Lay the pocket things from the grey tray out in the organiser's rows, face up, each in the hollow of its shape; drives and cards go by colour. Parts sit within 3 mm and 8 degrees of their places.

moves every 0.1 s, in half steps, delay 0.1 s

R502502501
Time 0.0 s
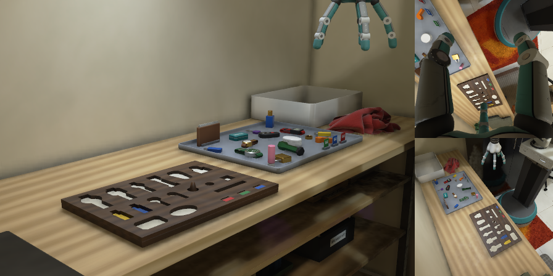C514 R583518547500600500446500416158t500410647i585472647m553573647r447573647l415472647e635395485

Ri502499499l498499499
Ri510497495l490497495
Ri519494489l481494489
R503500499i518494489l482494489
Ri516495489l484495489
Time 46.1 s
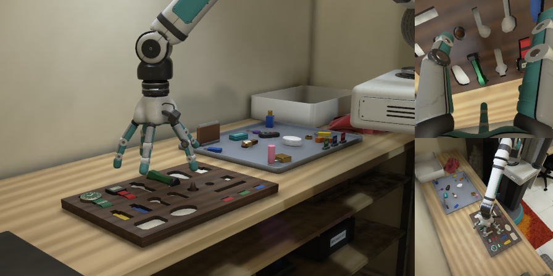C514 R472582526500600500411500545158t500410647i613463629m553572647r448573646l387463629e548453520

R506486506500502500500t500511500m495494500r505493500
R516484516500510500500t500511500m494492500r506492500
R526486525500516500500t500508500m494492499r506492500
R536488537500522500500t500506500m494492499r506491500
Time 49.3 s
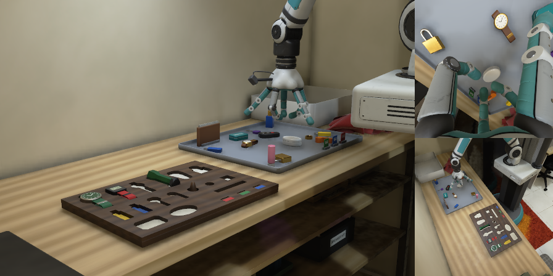C514 R558578619500600500570500572028t500478632i609465632m513518632r487518632l391464632e590439561

R556520560502534501500
R555522558500534500500i503499498l497499497
R553524557500534500500i504499496
R551528552501532498500i503499497
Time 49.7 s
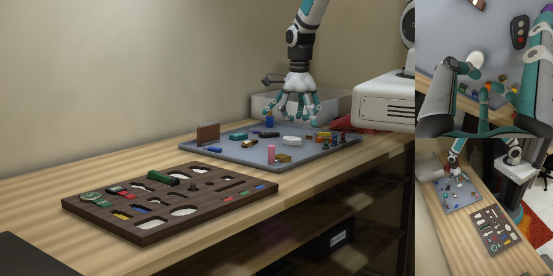C514 R570582632499600499586501552029t500478632i611464631m513518632r487518633l390464632e595443569

R546530546503528499500l496499496
R536532539502522501500
R528532530500518500500
R521530519501512498500
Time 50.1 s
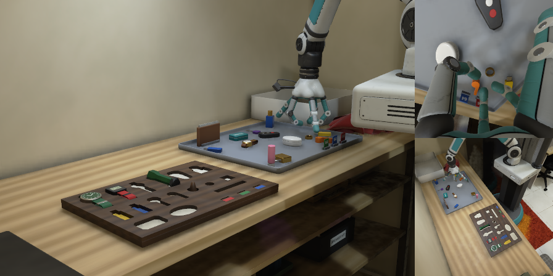C514 R579589642499600500594501534029t500478632i613463629m513518632r487518633l390464632e598450577

R513528512503508499500
R507522504502504501500
R504516501
R502510501
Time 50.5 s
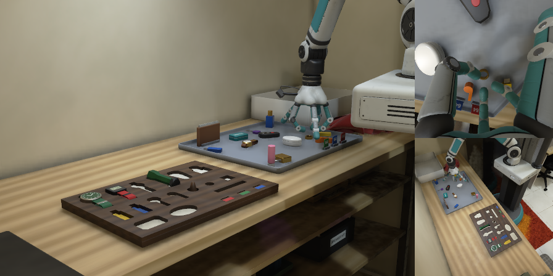C514 R582594644500600500596500529029t500478632i613463629m513518632r487518633l390464632e599454581

hold
hold
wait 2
R499500496
hold
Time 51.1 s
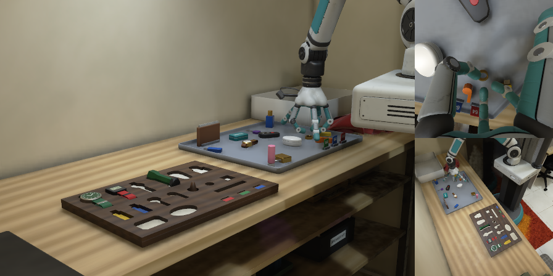C514 R582595645500600500596500529029t500478632i613463629m513518632r487518633l390464632e599455582

R499500496
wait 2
R501502498
hold
R501506498
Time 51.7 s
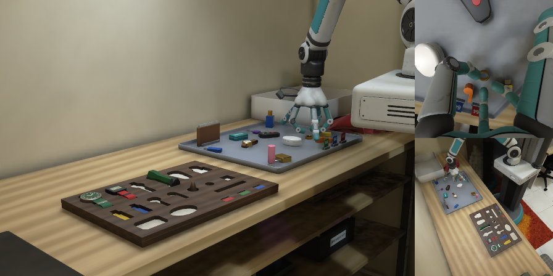C514 R581595644500600500596500529029t500478632i613463629m513518632r487518633l390464632e599455582

R499510497
R499512497
R501512498
R502512501
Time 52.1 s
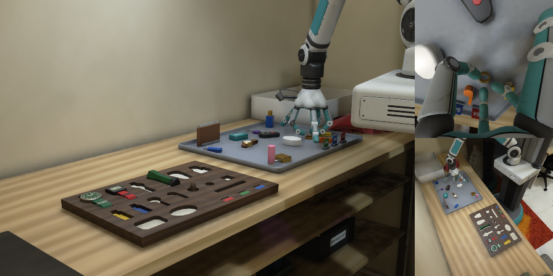C514 R581597644500600500596500529029t500478632i613463629m513518632r487518633l390464632e598456582

R500512500
R501508498
hold
hold
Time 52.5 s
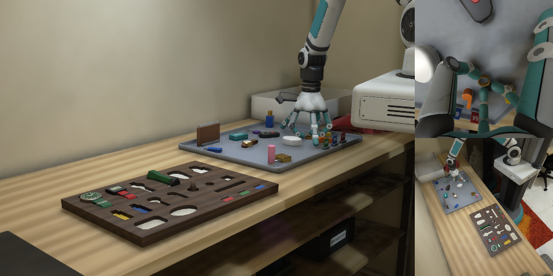C514 R581599644500600500596500529029t500478632i613463629m513518632r487518633l390464632e598457583

hold
Rt500503500m498497500r502497500l498499498
Rt500505500m497496500r503496500
Rr503496500
Rt500505500m497496500r503496500
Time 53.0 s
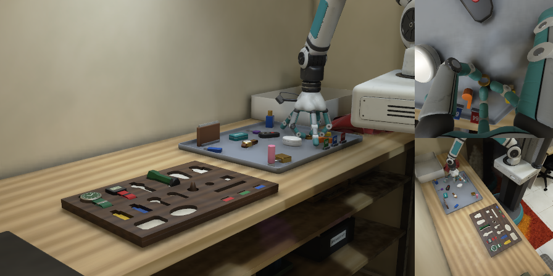C514 R581599644500600500596500529022t500481633i613463629m511516632r489515633l390464631e598457583

Rt500505500m497496500r503496500
Rt500501499m500499499r501499499
Rt500502497i496501503m499498497r502498497l500500499
Rt500503497i494502505m498498497l503501503
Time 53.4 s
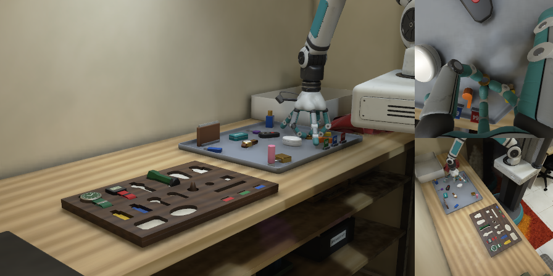C514 R581598644500600500596500529019t500483633i613463629m510514633r490514633l389464631e598457583

Ri494502505m498497498r502497498l505502504
Ri494502505l505502504
Ri494502505
Ri494502505l506502504
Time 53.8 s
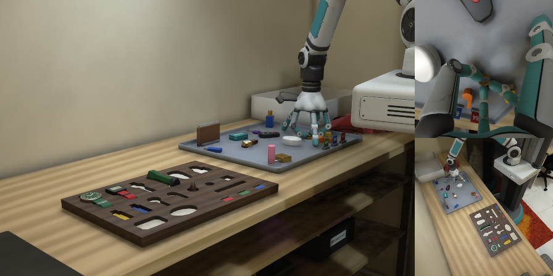C514 R581598644500600500596500529018t500483632i606465635m511514632r490514633l395466636e598457583

R501502498i494502504
Ri501500499m498498499l499499499
Ri501500499l499499499
Ri501500499
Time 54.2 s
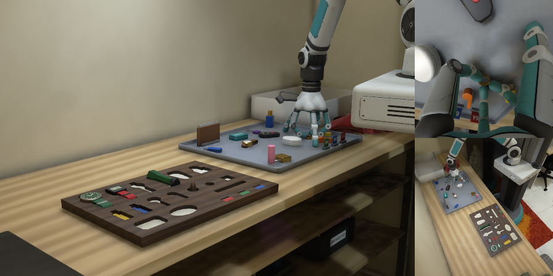C514 R581598644500600500596500529018t500483632i601467638m511514632r490514633l398467638e598457583

Ri501500499l499500499
hold
Ri502499498
Ri503499498l499500499
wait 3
R501500498i506498494l492497493
R501496498
R501492498
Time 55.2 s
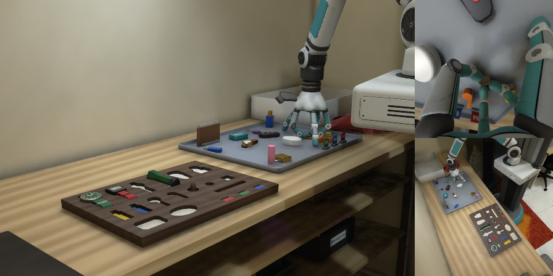C514 R581598644500600500596500529018t500483632i606466634m511514632r490513633l395466635e598457583

R501486498
R496476492
R489464482500498500500
R472460457500494500500
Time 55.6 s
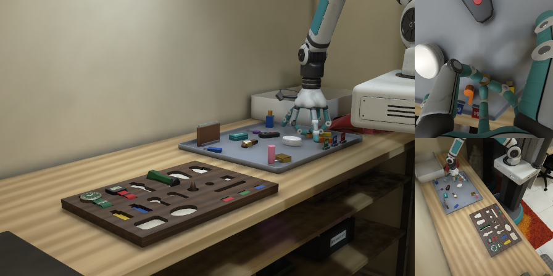C514 R581595643500600500596500529018t500483632i610464630m511514633r490513633l389464630e598455581

R455464431500490500500
R440468412500486500500
R433474401500486500500
R430480396498486499500
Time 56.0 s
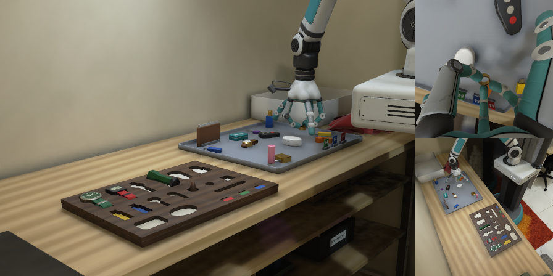C514 R572587631500600500593500536018t500483632i610464630m511514633r490513633l389464630e595446572

R431484394498484499500
R431488394499484502500
R431490394499484502500
R429494393497484501500
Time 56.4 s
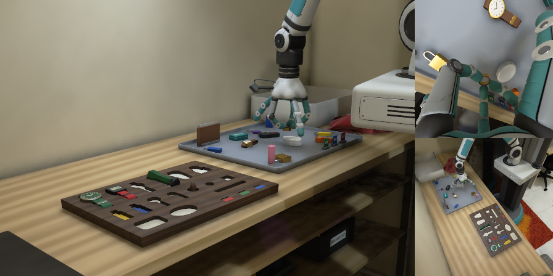C514 R556583608500600501589500546018t500483632i610464630m511514633r490513633l389464630e588438559

R429496393498484499500
R429498395500486500500
R429500395499486502500
R429500395497484501500
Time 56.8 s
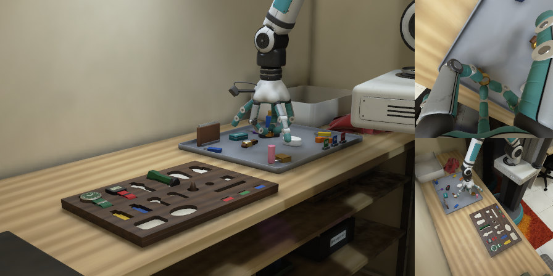C514 R541582585501600501583499556018t500483632i610464630m511514633r490513633l389464630e581435547

R430502396497484501500
R430504396499484502500
R429504395499484502500
R429506395497484501500
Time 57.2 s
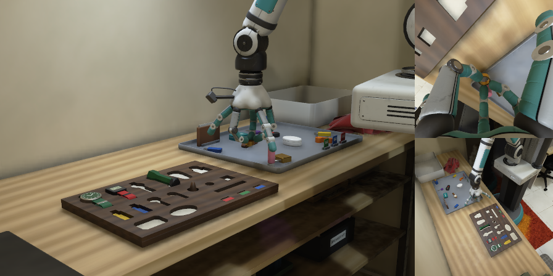C514 R525582563500600501576499565018t500483632i610464630m511514633r490513633l389464630e574435536

R429506395497484501500
R429508395497484501500
R428508397497486501500
R433512401497486501500
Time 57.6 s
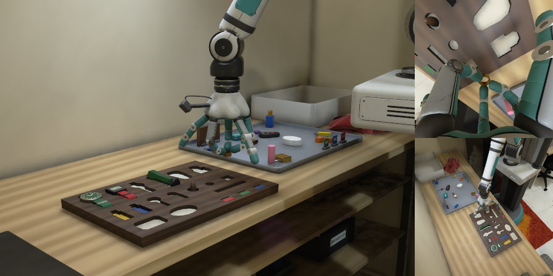C514 R510583540500600501567499574018t500483632i610464630m511514633r490513633l389464630e566438526

R437514408499486502500
R449514423499488502500
R461514439497492501500
R475516460497494501500
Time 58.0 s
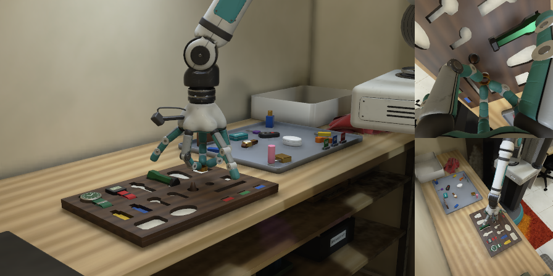C514 R496585520500600501559499580018t500483632i610464630m511514633r490513633l389464630e558443517

R486518479
R494512492
hold
hold
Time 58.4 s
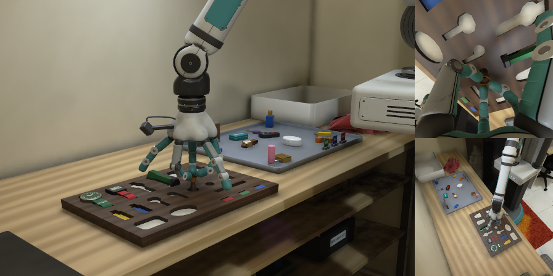C514 R492589514500600500557500582018t500483632i610464630m511514633r490513633l389464630e554446514

hold
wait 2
R503500503
hold
hold
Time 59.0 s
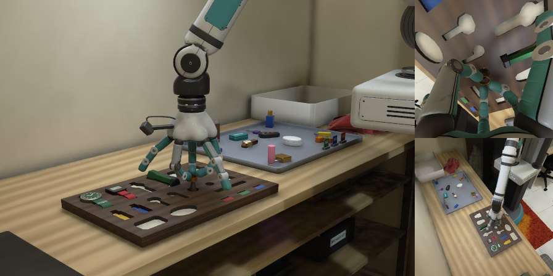C514 R492588514500600500557500582018t500483632i610464630m511514633r490513633l389464630e554446514

hold
R504502501
hold
R504502501
R504506501
R504510501
R502512501
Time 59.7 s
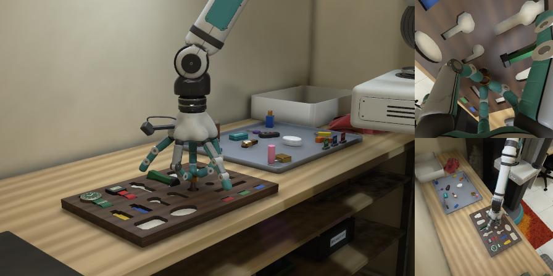C514 R492589514500600500557500582018t500483632i610464630m511514633r490513633l389464630e554446514

R502510501
R502510501
R502510501
R502510501
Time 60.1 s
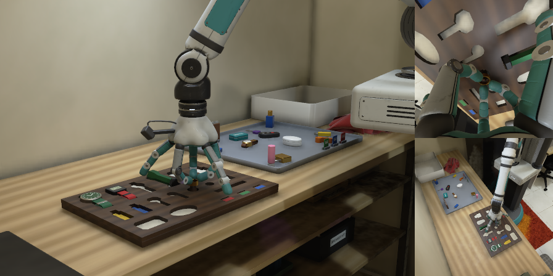C514 R492591514500600500557500582018t500483632i610464630m511514633r490513633l389464630e553448514

R502510501
R503510499
R503510499
R502510501
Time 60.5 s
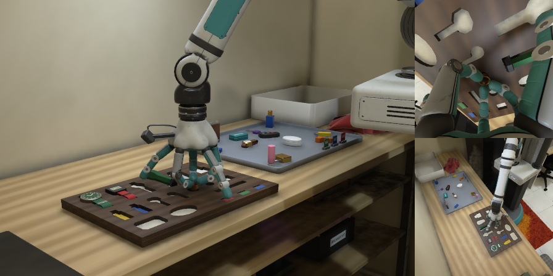C514 R492593514500600500557500582018t500483632i610464630m511514633r490513633l389464630e552449514

R502508501
hold
hold
hold
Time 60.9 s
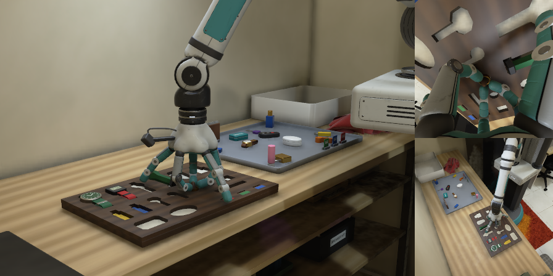C514 R492595514500600500557500582018t500483632i610464630m511514633r490513633l389464630e551450514

Rt500501499m499499499r501499499
Rt500499500i501500500m500499500r500499500
Ri501500500m500501500r500501500
Rt500499500i499500500m501501500r499501500
Rt500498500i499500500m502503500r498503500
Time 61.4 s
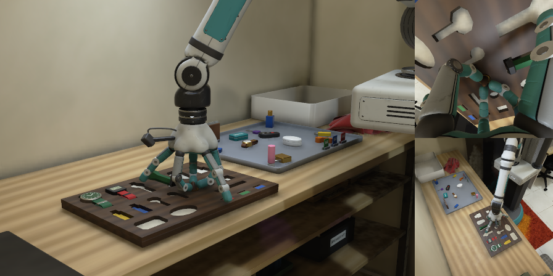C514 R492595514500600500557500582018t500483633i612464630m510514633r490513633l389464630e551450514

Rt500495500i501500500m503504500r496505500l499500500
Ri502499499r497504500
Rl499500500
hold
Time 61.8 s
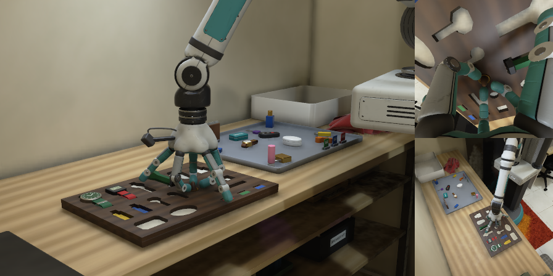C514 R492595514500600500557500582028t500478633i612464629m513518633r487517632l388463629e551450514

Ri501500500
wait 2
R504482506t500497500m501502500r498502500
R506464514
R513450538t500498500
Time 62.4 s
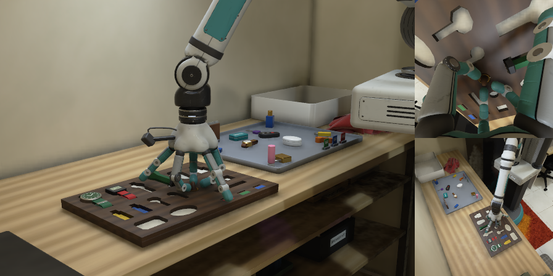C514 R492593515500600500557500582030t500477633i613463629m514519633r487518633l387463629e552449514

R524446562
R531450588500502500500
R536460604501504498500
R539472613
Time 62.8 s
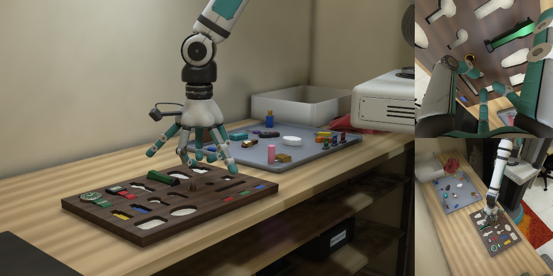C514 R496582527499600499558501582034t500475633i613463629m515520633r485520633l387463629e560441520

R541482616502502501500
R540490618502504501500
R540494618
R540498618501502498500
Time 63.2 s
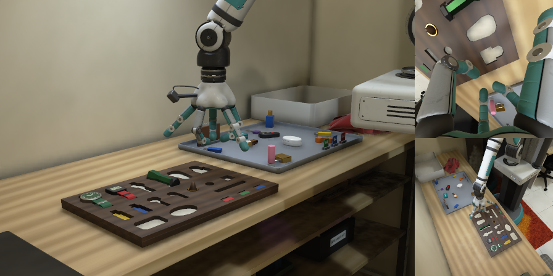C514 R505578552499600500560501580034t500475633i613463629m515520633r485520633l387463629e567438531

R541500616501502498500
R538502617502504501500
R541502616502504501500
R541502616
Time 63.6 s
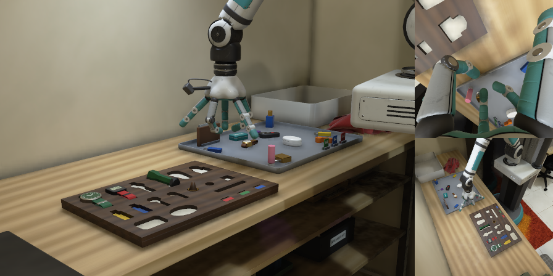C514 R513577577500600499561501579034t500475633i613463629m515520633r485520633l387463629e570439542

R540502618502502501500
R540504618502504501500
R541506616501504498500
R539510615501504498500
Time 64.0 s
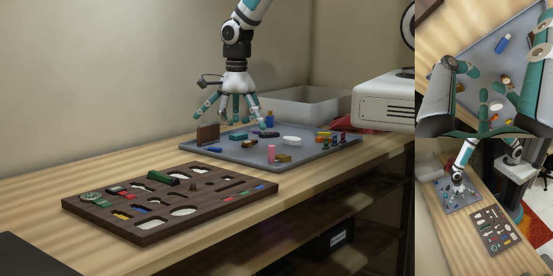C514 R521577602499600500563501578034t500475633i613463629m515520633r485520633l387463629e574443554

R538512617
R539514615502502501500
R539518615502504501500
R539522613
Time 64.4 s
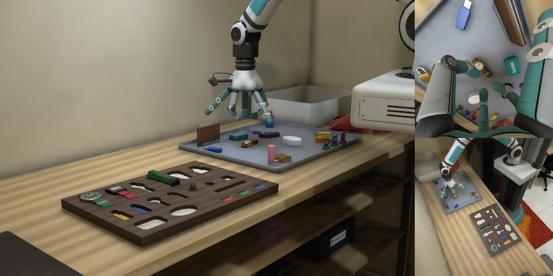C514 R529580628500600499565501576034t500475633i613463629m515520633r485520633l387463629e576451567

R538526611502502501500
R536530604502502501500
R533536594502504501500
R525540573
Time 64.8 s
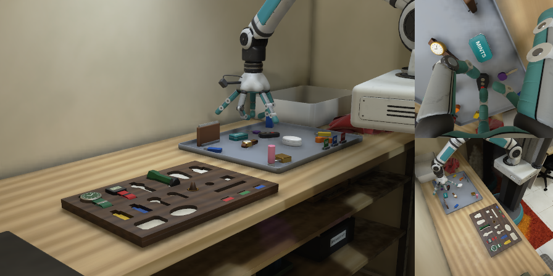C514 R538585652500600499566501575034t500475633i613463629m515520633r485520633l387463629e579464580

R519540552
R510534528
R505528510
R500516500
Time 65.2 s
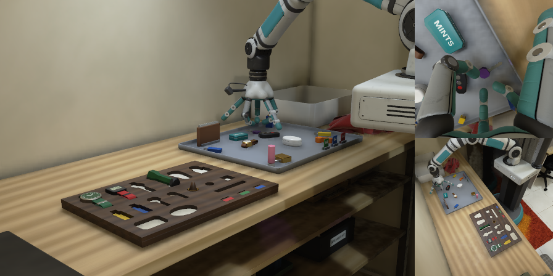C514 R542593664500600499567501574034t500475633i613464629m515520633r485520633l387463629e580476588

hold
hold
R501500498
hold
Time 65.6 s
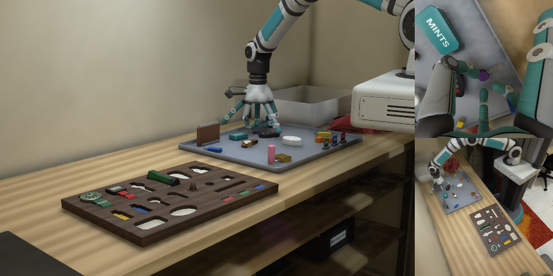C514 R542595664500600500567500574034t500475633i613464629m515520633r485520633l387463629e580478588

hold
hold
R499500497
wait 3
R501502496
R502506494500502500500
R502510494
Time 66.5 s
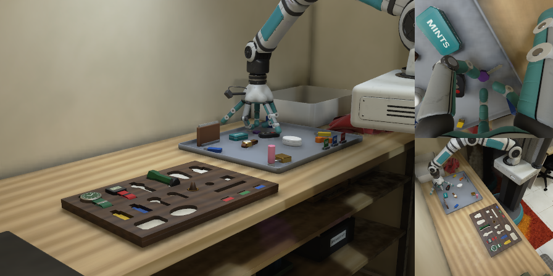C514 R542595664500600500567500574034t500475633i613464629m515520633r485520633l387463629e580478588

R501512496
R501512498
R503512499
R503510499
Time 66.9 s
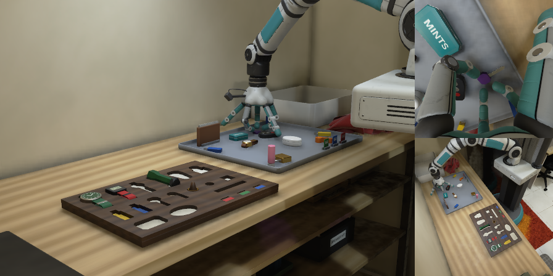C514 R542597664500600500568500573034t500475633i613464629m515520633r485520633l387463629e580479588

hold
hold
hold
Rt500504500m498497500r502497500
Rt500505500m497496500r503496500
